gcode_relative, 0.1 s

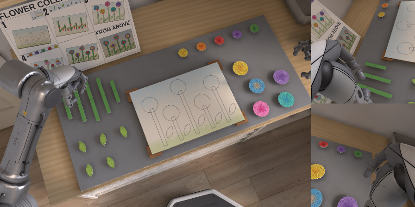R 569 -367 161, 2 28 -96, 100 -9 0, 40, tips 13 12 129, 16 89 130, 7 47 80, -11 44 72. L 610 346 210, -29 -3 -96, -74 63 21, 5, tips 17 -35 122, 19 -67 124, 7 -47 80, -11 -43 71. Base. Camera 250 194 1089, 31 -7 -95, -24 -97 0

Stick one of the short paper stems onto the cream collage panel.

T1 G91 G1 X0.0 Y0.0 Z0.0 A0.0 B0.0 C0.0 S40.2
T2 G91 G1 X12.2 Y-20.7 Z-12.6 A-2.3 B0.3 C-7.3 S5.2
